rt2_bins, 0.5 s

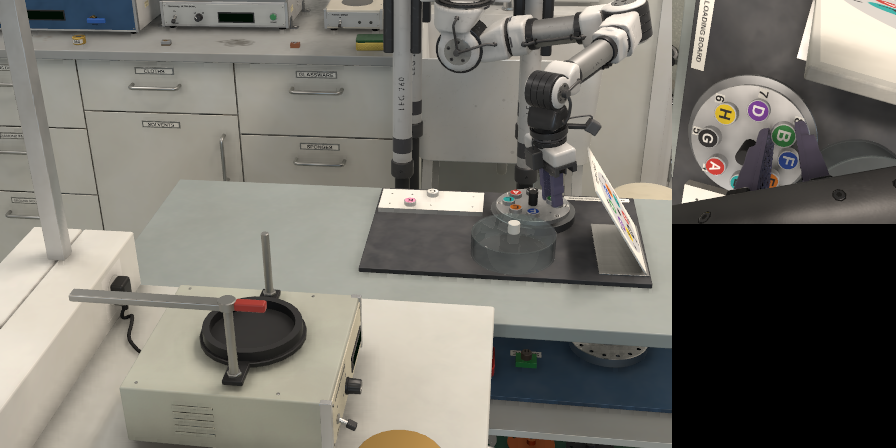R 645 196 73, -7 11 -99, 87 49 0, 24. Camera 2354 98 909, -87 -17 -47, -17 98 -4

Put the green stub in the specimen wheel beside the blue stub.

0 129 126 123 128 128 128 255
